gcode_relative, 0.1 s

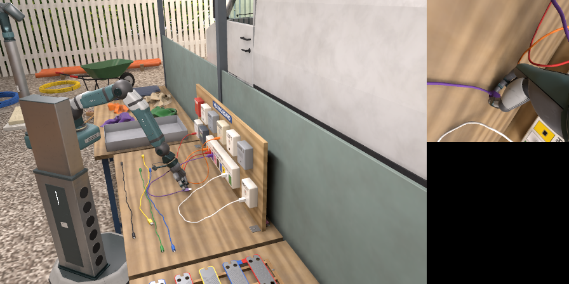R 111 -618 21, -51 -62 -60, 80 -7 -60, 7, tips 15 32 123, 15 62 125, 7 45 63. Base. Camera -1245 -1406 964, 83 38 -40, 40 -92 -4

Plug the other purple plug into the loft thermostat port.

G91 G1 X0.0 Y0.0 Z0.0 A0.0 B0.0 C0.0 S12.7
M100 (thumb) 0.0 -4.0 -0.2
M100 (index) 0.0 3.7 0.1
M100 (middle) 0.0 0.0 1.0
